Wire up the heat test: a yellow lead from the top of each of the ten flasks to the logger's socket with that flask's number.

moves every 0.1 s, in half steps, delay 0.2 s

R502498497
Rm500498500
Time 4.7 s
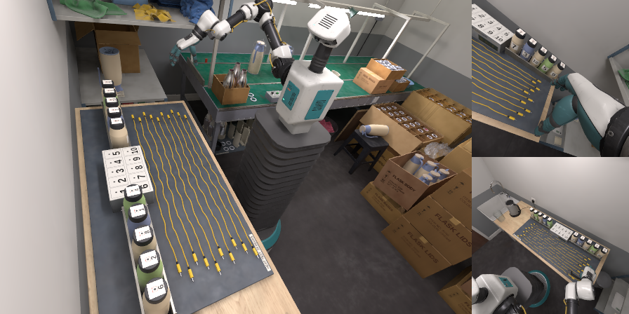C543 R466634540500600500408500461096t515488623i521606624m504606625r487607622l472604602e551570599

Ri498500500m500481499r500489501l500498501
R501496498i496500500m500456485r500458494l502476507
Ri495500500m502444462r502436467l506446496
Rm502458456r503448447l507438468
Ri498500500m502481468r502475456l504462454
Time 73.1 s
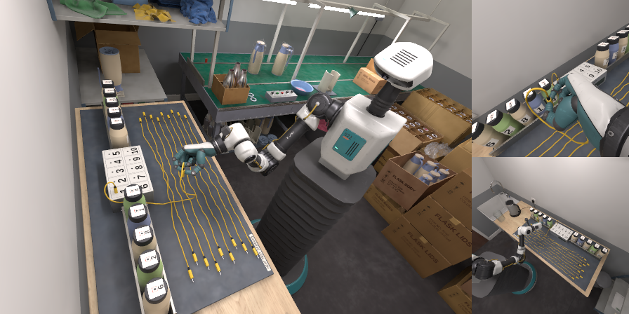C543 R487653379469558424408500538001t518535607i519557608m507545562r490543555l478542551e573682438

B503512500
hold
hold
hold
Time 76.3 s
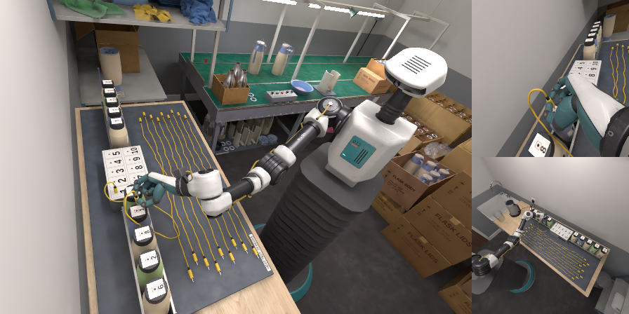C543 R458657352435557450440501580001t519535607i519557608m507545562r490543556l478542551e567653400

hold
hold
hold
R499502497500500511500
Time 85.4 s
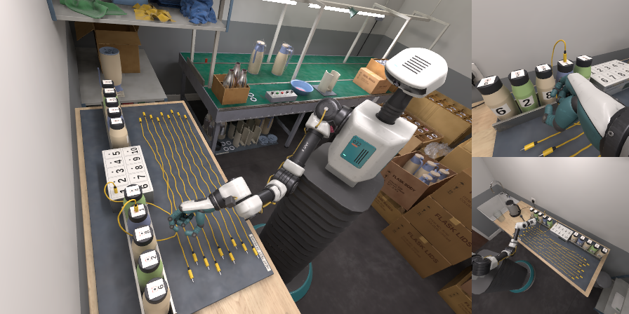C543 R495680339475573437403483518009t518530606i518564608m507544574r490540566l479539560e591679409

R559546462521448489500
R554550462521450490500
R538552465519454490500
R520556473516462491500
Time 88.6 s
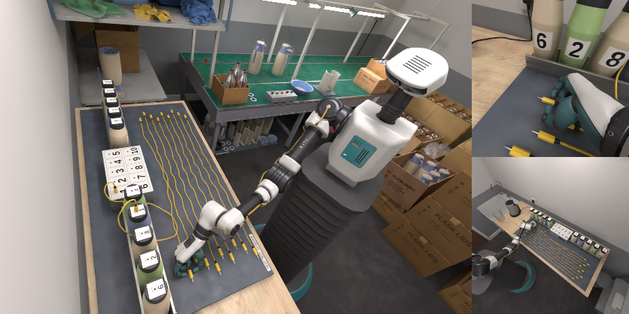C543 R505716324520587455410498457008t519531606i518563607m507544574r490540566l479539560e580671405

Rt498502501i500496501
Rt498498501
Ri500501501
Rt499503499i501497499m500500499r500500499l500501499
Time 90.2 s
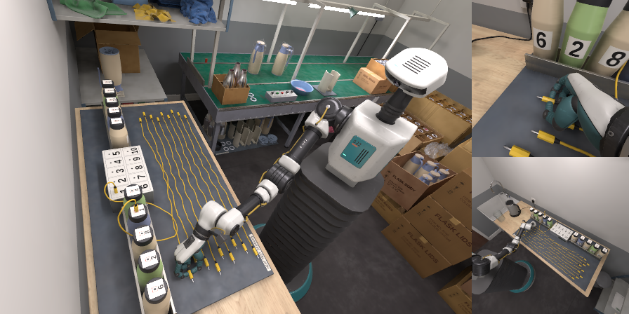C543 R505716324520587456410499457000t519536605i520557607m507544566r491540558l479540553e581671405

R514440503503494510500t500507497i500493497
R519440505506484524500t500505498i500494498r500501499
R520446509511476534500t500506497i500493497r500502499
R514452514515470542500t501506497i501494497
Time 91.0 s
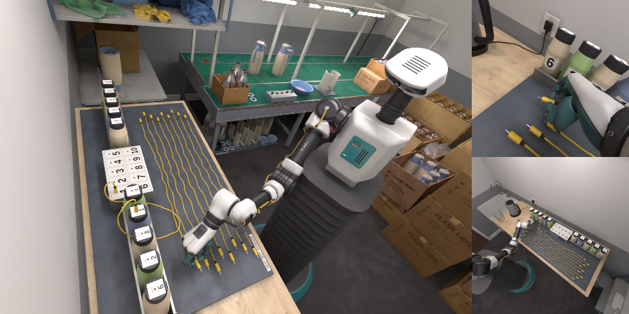C543 R508699328501595468424480438000t519536606i519557608m507545562r490543556l478542551e587676406

R487466529513468545500
R486470531513468545500
R485470531514470543500
R485472531516470544500
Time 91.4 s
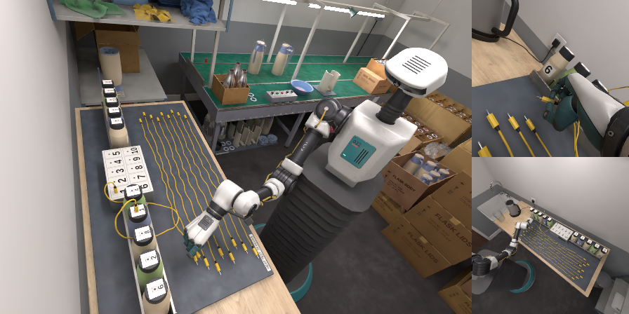C543 R505693333480595474445468423000t519536606i519557608m507545562r490543556l478542551e588679410

R485472531516470544500
R484474532514468543500
R482474532513468545500
R482474532513468545500
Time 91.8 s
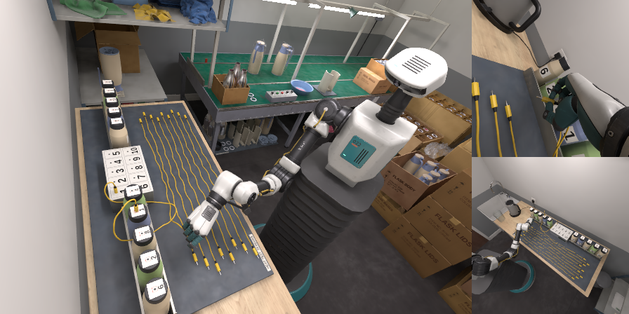C543 R501687339456587477475463410000t519536606i519557608m507545562r490543556l478542551e587681416

R482474532514470543500
R482474532514470543500
R482474532514470543500
R482476532514470543500
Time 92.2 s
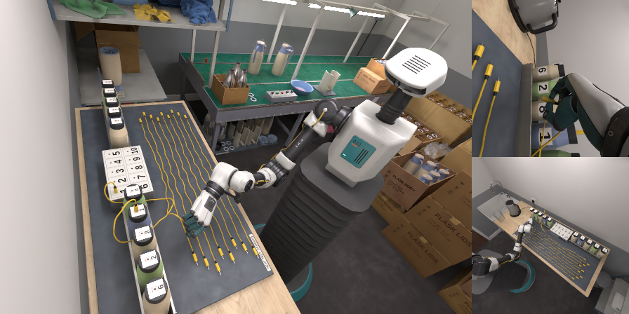C543 R495681347434570472510471405000t519536606i519557608m507545562r490543556l478542551e582683425

R485478531515470542500
R486480527512474538500
R488482521509480529500
R492484516505486521500
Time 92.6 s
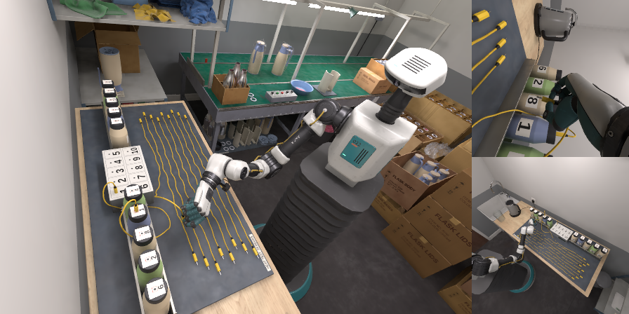C543 R491676353423551462537488408000t519536606i519557608m507545562r490543556l478542551e576683435

R497488509504492512500
R501494504502496505500
hold
hold
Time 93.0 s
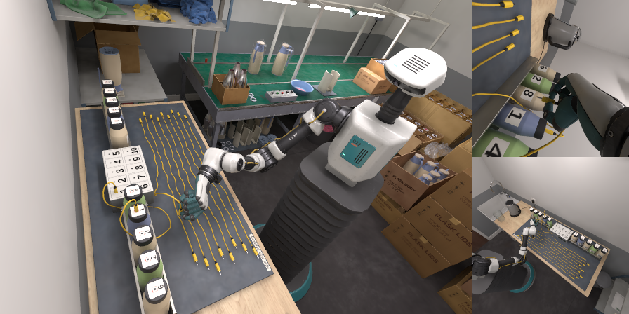C543 R488673356420540456548500412000t519536606i519557608m507545562r490543556l478542551e573682441

hold
hold
hold
hold
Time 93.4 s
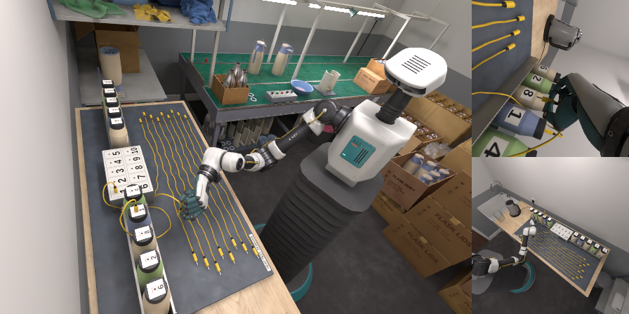C543 R488673356420540455549500413000t519536606i519557608m507545562r490543556l478542551e573681441

B500498500
B499492500
B497483500
B496474500
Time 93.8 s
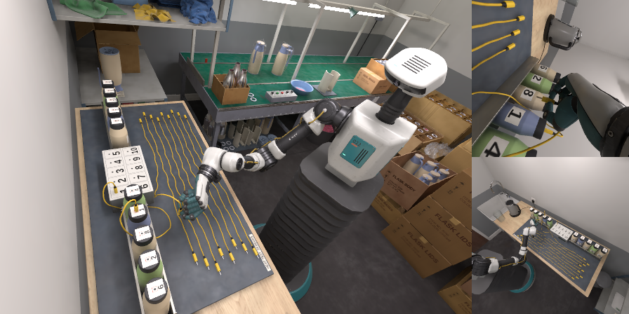C543 R488673357420540456549500413000t519536606i519557608m507545562r490543556l478542551e572681442

B495468500
B494462500
B493459500
B493456500
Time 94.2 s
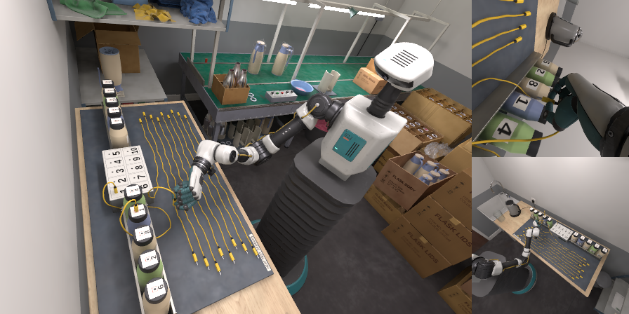C543 R481673367420540456548500413000t519536606i519557608m507545562r490543556l478542551e566681450

B493456500
B493457500
B493460501
B494465501
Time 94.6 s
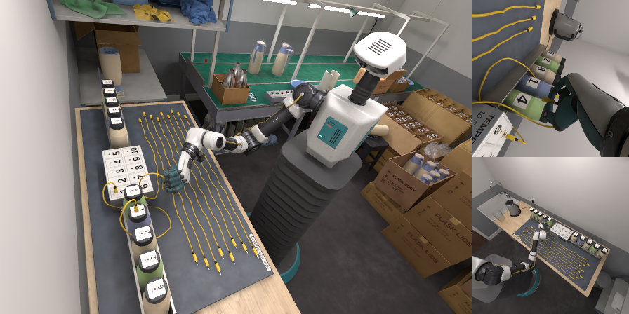C543 R469673382420540456549500413000t519536606i519557608m507545562r490543556l478542551e555681465

B495470500
B497477500
B498486500
hold
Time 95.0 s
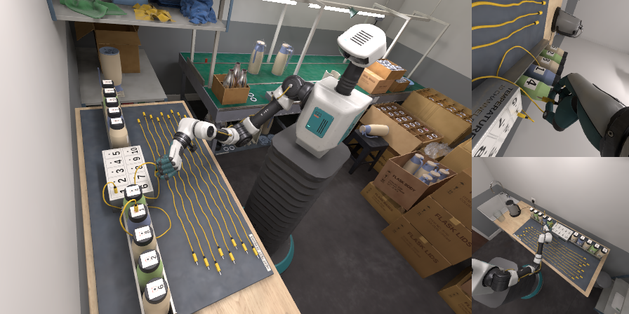C543 R460673395420540455549500413000t519536606i519557607m507545562r490543556l478542551e546682478

hold
hold
hold
hold
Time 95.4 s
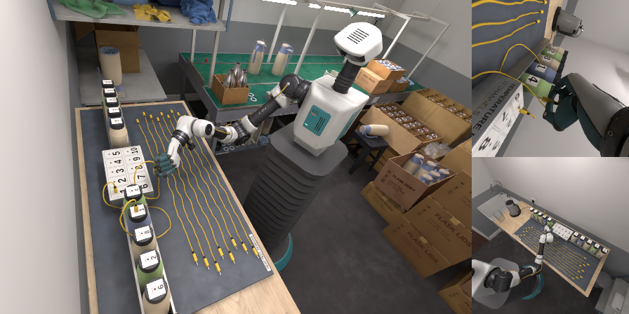C543 R459673396420540455549500413000t519536606i519557607m507545562r490543556l478542551e544682480

hold
hold
hold
hold
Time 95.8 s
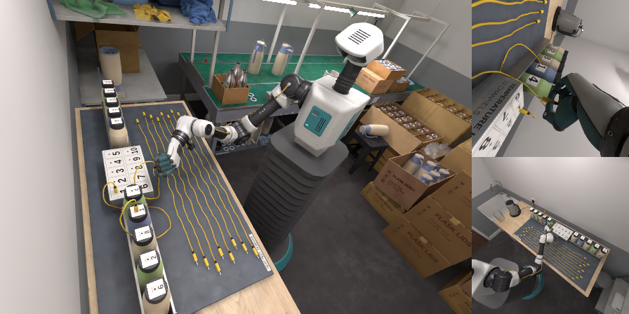C543 R459673396420540455549500413000t519536606i519557607m507545562r490543556l478542551e544681481

hold
hold
hold
R488502493
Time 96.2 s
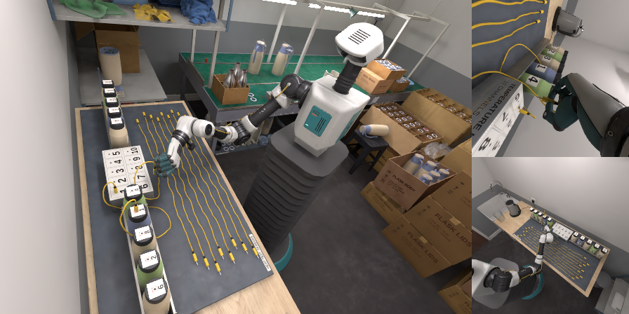C543 R459673396420540455549500413000t519536606i519557607m507545562r490543556l478542551e544681481

R471510485
R455514477
R449516475
R456514480t501506497
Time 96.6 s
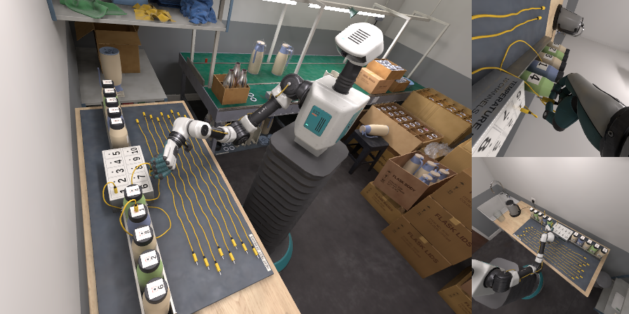C543 R455675394420540455549500413000t519536606i519557607m507545562r490543556l478542551e542680479

R471510487t501508497i501492496
R488502493t501509496i501491495
R499496497t501505498i501495497
hold
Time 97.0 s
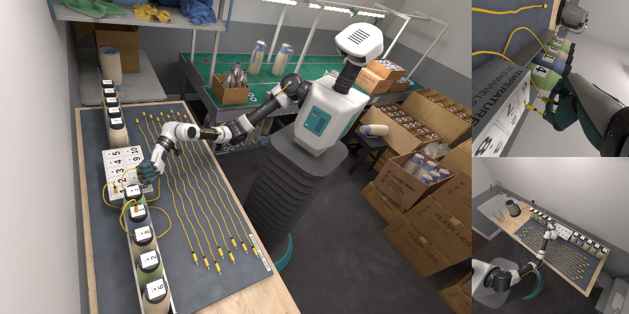C543 R446679390420540455549500413000t519536606i519556608m507545562r490543556l478542551e537675473

hold
hold
R497514497
R491528495501500498500
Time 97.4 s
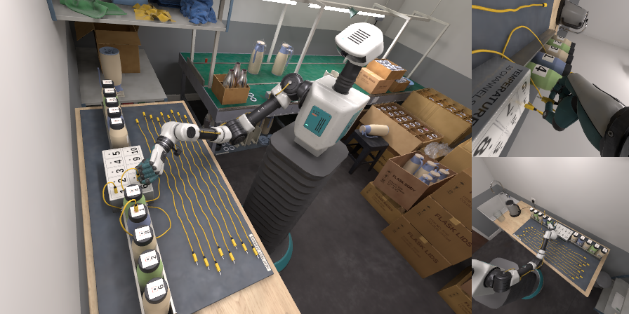C543 R446678390420540455549500413000t519536606i519557608m507545562r490543556l478542551e537675473

R493530495
R498520499
R502514501
R504510501
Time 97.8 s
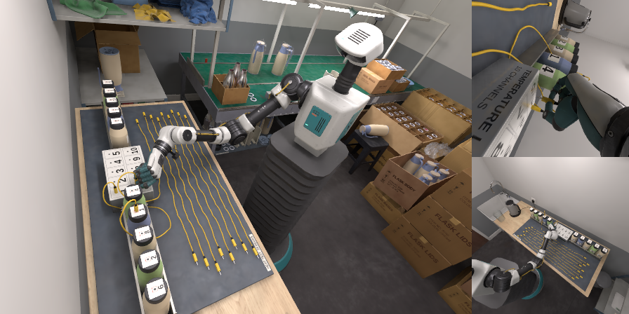C543 R444684389420541455549500413000t519536606i519557608m507545562r490543556l478542551e537674472

R504508499
R504510499
R502506501
Rt501507497i501493496
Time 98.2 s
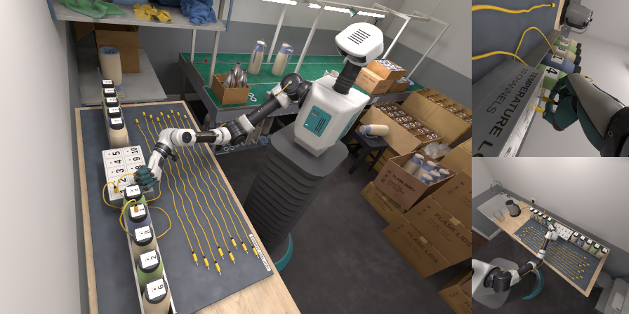C543 R444687389420541455549500413000t519536606i519557608m507545562r490543556l478542551e537674472

Rt501508496i501492495
Rt501510495i501490494
Rt501511495i501489494
R502502501499500497500t503518489i504484489m500500501r500500501
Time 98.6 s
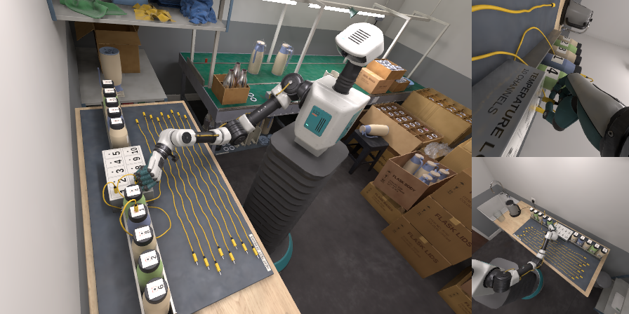C543 R444687389420541455549500413000t519536606i519557607m507545562r490543556l478542551e537674472

R502502501497500497500t503523485i505479485
R501504503495500496500
R504506501i505478484r499500499
R504510501497498497500t503523484
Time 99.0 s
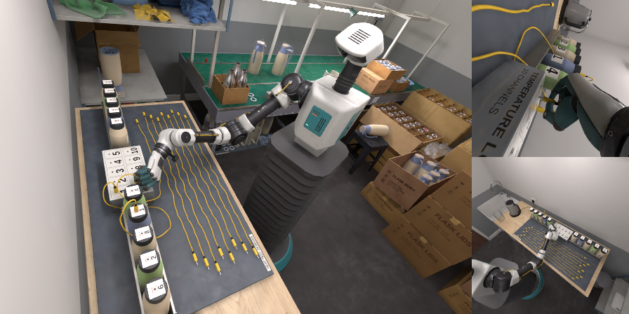C543 R444687389421541455549498413000t519536606i519557607m507545563r490543556l478542551e537674472

R504512499m500500499
R502514501499500497500
R502514501499500496500
R504516501498500495500
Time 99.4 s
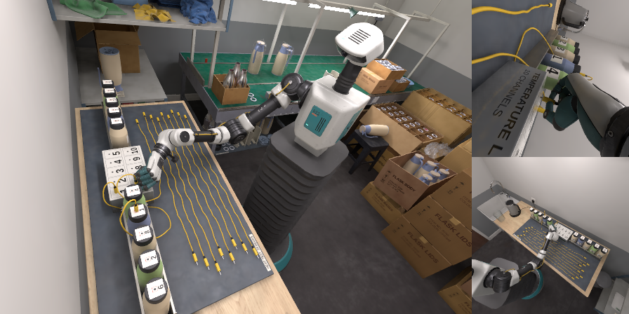C543 R444688390422541453549495413000t519537606i518557608m507545563r489543556l478542551e536674473

R505518504495500496500
R506520502495500502500
R508520501500500511500
R507520498509500510500
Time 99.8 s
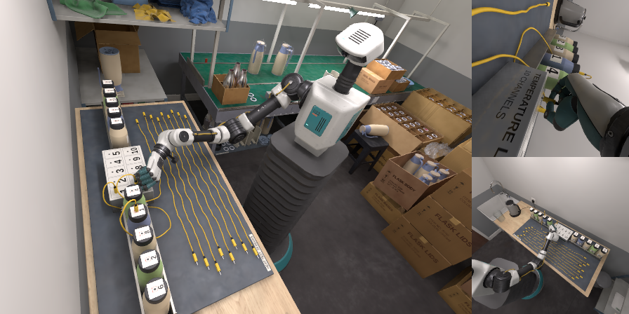C543 R444689390422541452549491413000t517537606i518557608m507545562r489543556l478542551e536674474

R506518496516500502500
R501516496515500493500
R499518497507500486500
R499518502498500487500
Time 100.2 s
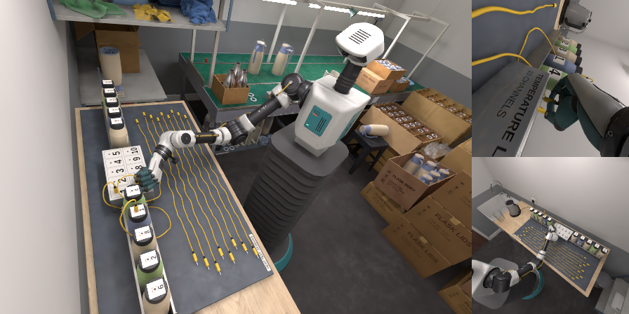C543 R444689390420538454549498413000t516537606i518557608m507545562r489543556l478542551e537675473

R503518503495500496500
R505518504497500503500
hold
hold
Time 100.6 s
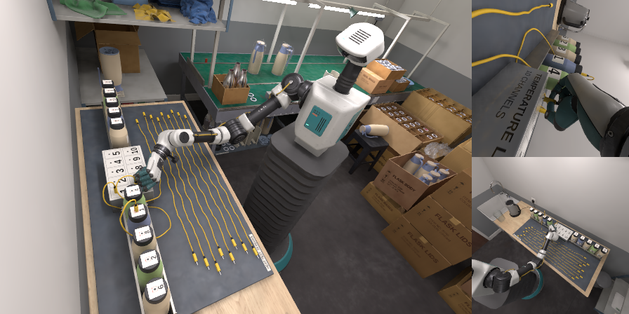C543 R444689389422542454549495413000t516537606i518557608m507545562r489543556l478542551e536674472

hold
R504512499504500501500
R504510499t507522485i506477482
R502510501501500496500
R502512501497500490500
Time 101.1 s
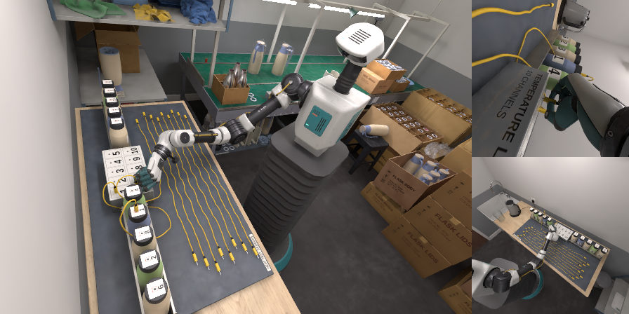C543 R444689390421541454549496413000t516537606i518557608m507545562r489543556l478542551e537674473

R503516503495498492500
R505520504492498497500
R508522503497500509500
R510522502506500519500
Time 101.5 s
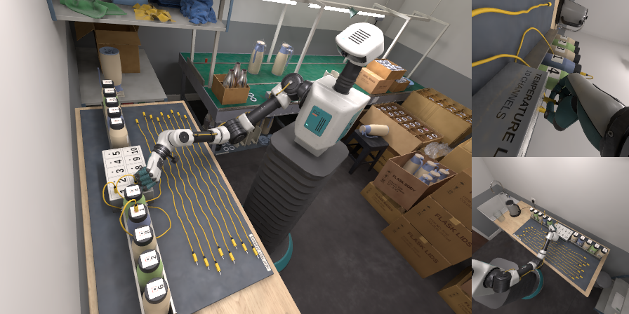C543 R444689390422542453549492413000t517537606i518557608m507545562r489543556l478542551e536674473

R510522497517500513500
R506522496524500498500t504522484i505478483
R503518497517500483500
R500516500504500476500
